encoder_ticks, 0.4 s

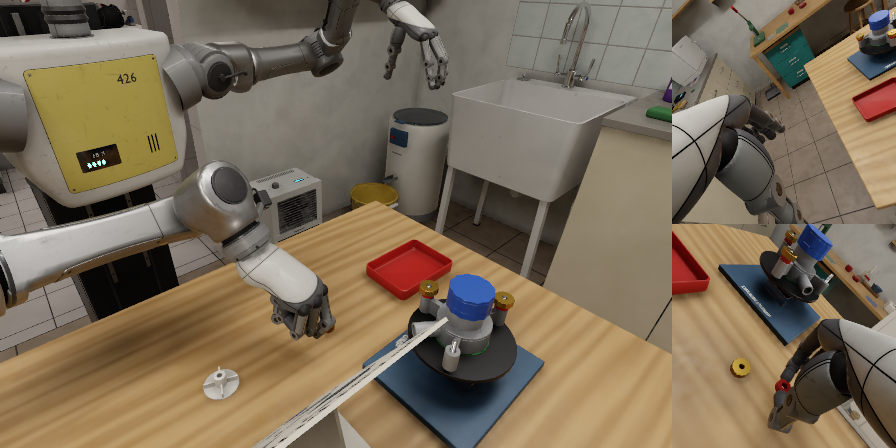R joints 76 41 -85 121 38 -78 93, 597 0 36, 1 0 -100, 98 20 1, 4, tips 17 36 122, 18 65 123, 7 49 67, -11 46 60. L joints -7 86 45 128 89 -92 34, 443 506 293, 0 0 -100, -100 0 0, 104, tips 9 10 133, 25 -112 135, 6 -113 135, -11 -113 131. Torso joints 631. Base. Camera 899 -278 477, -55 65 -53, 76 65 0
2913,2510,1083,3424,2483,1160,3101,4,17,36,122,18,65,123,7,49,67,-11,46,60,1970,3026,2557,3504,3066,1003,2431,104,9,10,133,25,-112,135,6,-113,135,-11,-113,131,631,0,0,2048

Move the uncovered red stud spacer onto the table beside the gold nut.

2882,2496,1054,3405,2440,1178,3112,0,17,38,121,18,63,122,7,48,68,-11,46,60,1969,3025,2556,3505,3064,1004,2431,104,9,10,133,25,-112,135,6,-113,135,-11,-113,131,632,0,0,2048
